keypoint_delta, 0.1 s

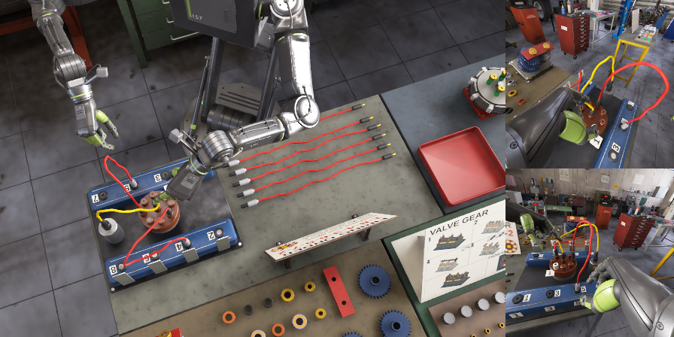R -397 1245 623, 48 85 -20, -17 -13 -98, 12, tips 15 28 125, 15 66 126, 6 44 74, -10 40 66, -21 39 59. L -237 1242 488, -53 79 30, 34 -12 93, 29, tips 15 -29 124, 21 -102 125, 6 -44 74, -10 -41 66, -21 -39 60. Base. Camera 1458, 0 92 40, 100 0 0

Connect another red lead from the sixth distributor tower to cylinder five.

R500500500500500505499499496i500500500m500500500r500500500l500500500 L497496510498501495501499504t500500500i500496499m500501500r500500500l500500500 B500500500
